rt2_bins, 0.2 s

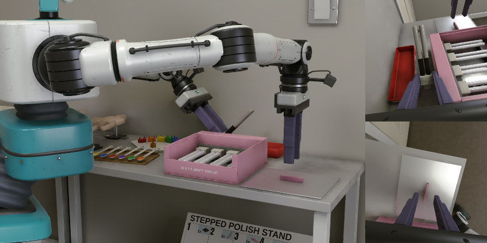R 606 -214 70, 0 0 -100, -81 -58 0, 40. L 601 102 64, 39 -59 -71, -84 -55 0, 32. Base. Camera -234 -1244 416, 45 87 -19, 89 -46 -1

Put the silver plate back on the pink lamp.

0 128 128 123 127 127 120 176 128 128 128 128 128 128 255 128 128 128
